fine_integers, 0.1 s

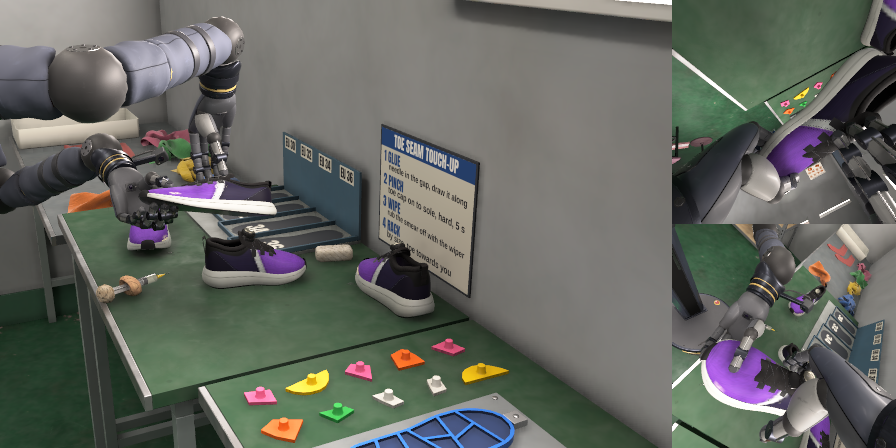R 553 -61 1143, 9 -33 -94, -24 91 -34, 92, tips 15 -7 124, 21 100 126, 4 100 125, -12 101 122, -28 104 102. L 475 -94 1114, 42 -84 34, -9 34 94, 21, tips 20 -29 124, 21 -67 125, 5 -62 125, -12 -59 120, -28 -62 109. Base. Camera 440 -1322 1504, 24 91 -34, 97 -25 0
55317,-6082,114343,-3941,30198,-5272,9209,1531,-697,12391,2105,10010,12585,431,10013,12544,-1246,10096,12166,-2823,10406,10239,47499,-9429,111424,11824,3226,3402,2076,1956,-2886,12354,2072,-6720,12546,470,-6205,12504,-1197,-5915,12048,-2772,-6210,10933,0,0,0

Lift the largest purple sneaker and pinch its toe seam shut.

55288,-6076,114352,-3942,30195,-5274,9230,1485,-618,12400,2113,10022,12588,448,10026,12549,-1243,10061,12198,-2823,10106,10439,47469,-9435,111467,11834,3173,3440,575,1401,-5391,11442,2018,-4449,11746,495,-5463,12186,-1198,-5824,12049,-2768,-6204,10935,-1,0,1
